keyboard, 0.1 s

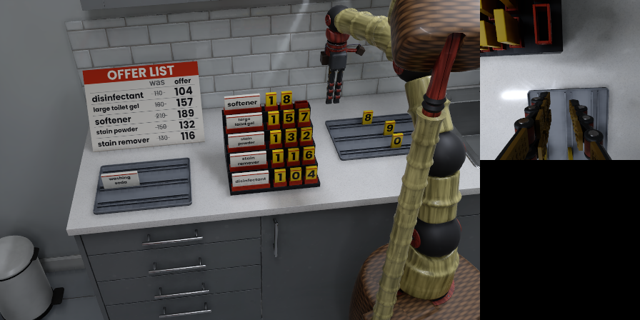R 283 922 1473, -1 100 1, -11 -1 99, 26. Base. Camera 1142, -2 63 78, 100 3 0

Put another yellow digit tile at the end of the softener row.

> d22 f8 w5
